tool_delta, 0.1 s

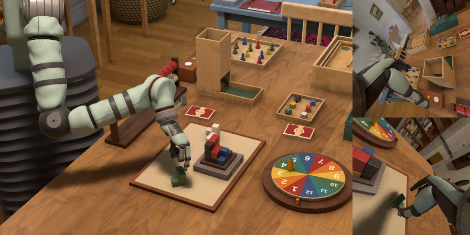R -36 952 1287, -7 100 -4, 50 0 -87, 36, tips 12 6 105, 13 73 105, 5 36 62. L 8 702 1844, 0 100 0, -96 0 -28, 81, tips 13 10 103, 18 -89 104, 3 -89 105. Base. Camera 1038, -2 53 85, 100 5 0

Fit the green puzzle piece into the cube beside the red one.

R500500505501507523501t500500500i500500500m500500500 L500500500500500500500 B500500500
